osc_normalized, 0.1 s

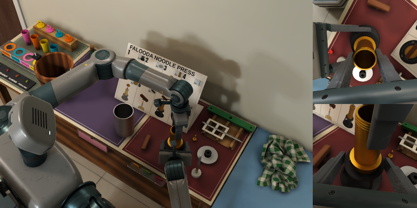R 589 -109 864, 63 52 -57, 64 -77 0, 92. L 590 -109 958, 0 0 -100, 61 79 0, 49. Base. Camera -99 -612 2198, 46 42 -78, 69 -72 2

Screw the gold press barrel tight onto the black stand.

[0.000, 0.000, 0.000, 0.000, 0.000, 0.000, -0.27, -0.002, -0.001, 0.000, 0.003, 0.001, -0.165, 0.39, 0.000, 0.000, 0.000]
